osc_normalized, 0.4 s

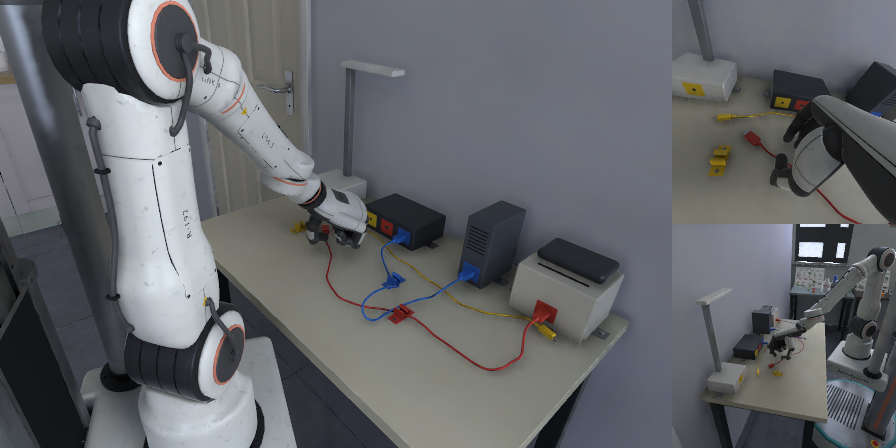R 372 393 13, -2 34 -94, 100 6 0, 13, tips 24 42 155, 25 91 157, 9 62 105, -14 57 93, -30 55 84. Base. Camera 117 -435 530, 26 84 -48, 96 -29 2

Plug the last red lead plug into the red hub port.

[0.002, 0.106, 0.026, -0.026, 0.000, -0.080, 0.82, 0.000, 0.000, 0.000, 0.000, 0.000, 0.000, 0.000, 0.000, 0.000, 0.000, 0.000, 0.000, 0.000, 0.000, 0.000, 0.000, 0.000, 0.000]
